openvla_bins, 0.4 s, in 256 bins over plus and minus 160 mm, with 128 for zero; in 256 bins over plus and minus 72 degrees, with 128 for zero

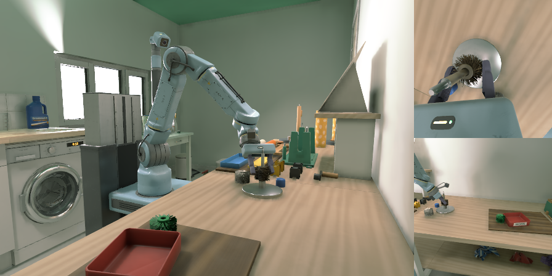R 152 103 801, 7 88 -47, -99 1 -12, 51. Camera 1091, 0 -99 -12

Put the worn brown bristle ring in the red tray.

128 117 127 128 128 128 145
